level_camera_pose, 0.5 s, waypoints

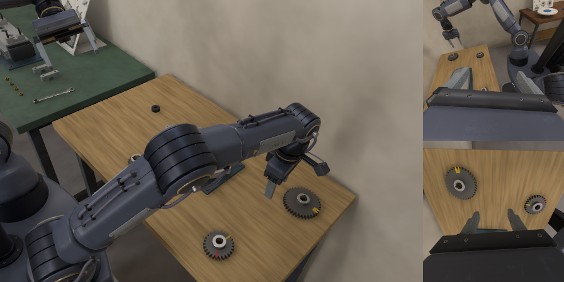R 214 663 561, -2 100 5, -63 3 -78, 64. L -332 443 780, 50 48 -72, -86 18 -48, 110. Base. Camera 814, 4 68 74, 100 -6 0
R554666390498600505437503422064 L417611445550548428414518452110 B500500500

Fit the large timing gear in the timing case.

R581683405538592491476500403064 L417611445550547428414518452110
